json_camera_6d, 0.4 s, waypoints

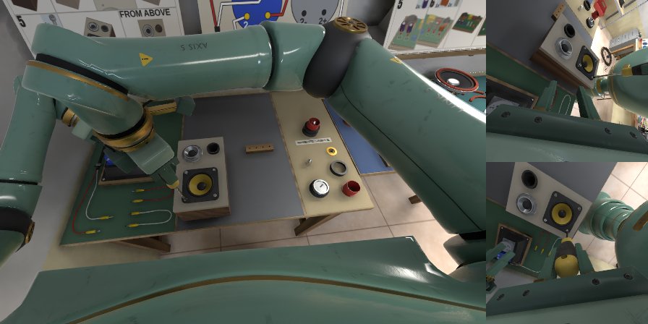R -156 20 362, 0 50 86, 74 58 -34, 31. L -299 -45 503, 72 50 48, 27 43 -86, 40. Base. Head -5 59. Camera 596, 0 -51 -86
{"right": {"position": [-0.156, 0.020, 0.362], "rotation": [0.677, -0.638, 0.367, 0.736, 0.584, -0.343], "gripper": 0.031}, "left": {"position": [-0.299, -0.045, 0.503], "rotation": [0.639, -0.748, -0.179, 0.267, 0.434, -0.860], "gripper": 0.040}, "base": [0.000, 0.000, 0.000], "head": [-0.085, 1.036]}

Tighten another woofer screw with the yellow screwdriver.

{"right": {"position": [-0.156, 0.023, 0.363], "rotation": [0.847, -0.460, 0.268, 0.532, 0.727, -0.434], "gripper": 0.001}, "left": {"position": [-0.299, -0.045, 0.503], "rotation": [0.639, -0.747, -0.181, 0.267, 0.436, -0.859], "gripper": 0.040}, "base": [0.000, 0.000, 0.000], "head": [-0.085, 1.036]}
